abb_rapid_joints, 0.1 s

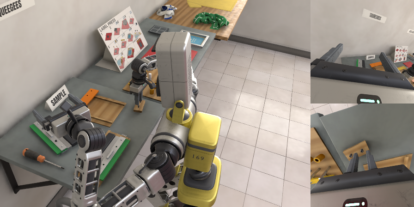R joints 100 75 -85 136 -77 98 -112, 296 -266 910, 0 0 -100, 11 99 0, 24. L joints 66 57 5 124 -98 81 23, 398 259 1258, 86 -50 -7, -50 -87 2, 110. Torso joints 300. Base. Camera -77 853 1861, 19 -75 -63, -96 -29 5
T_ROB_R: MoveAbsJ [100.3,75.5,-85.2,135.5,-77.4,98.4,-112.4], vmax, fine, tool0;
T_ROB_R: g_MoveTo 24.1;
T_ROB_L: MoveAbsJ [65.8,56.9,4.8,124.1,-98.2,80.9,23.3], vmax, fine, tool0;
T_ROB_L: g_MoveTo 110.0;
Set_torso [300.2];
Set_base [0.0,0.0,0.0];

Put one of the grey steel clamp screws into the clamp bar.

T_ROB_R: MoveAbsJ [98.4,76.1,-86.3,136.3,-79.9,96.7,-112.7], vmax, fine, tool0;
T_ROB_R: g_MoveTo 23.3;
Set_base [-0.1,0.0,0.0];
